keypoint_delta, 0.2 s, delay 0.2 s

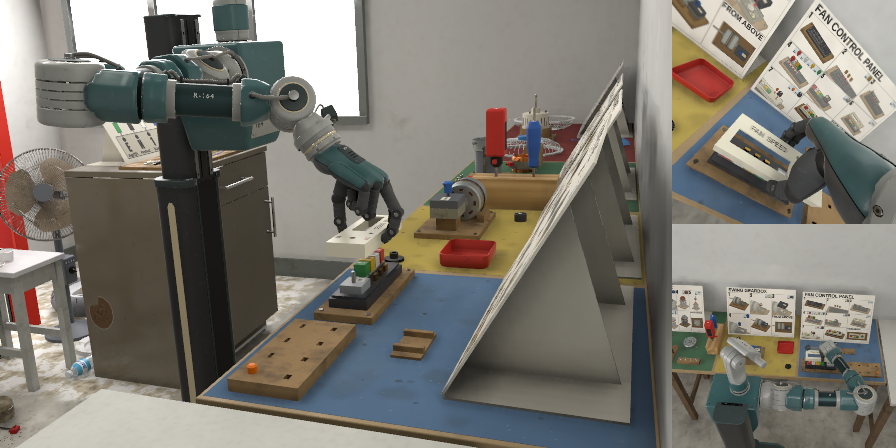R 30 277 1043, 0 100 0, 93 0 -37, 53, tips 15 12 125, 24 80 125, 7 80 125, -10 43 56, -22 42 51. Camera 383, -1 24 97, 100 6 0

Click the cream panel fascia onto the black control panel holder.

R497540501515499494487499505t502530494i499485498m499484496r500500500l501500500
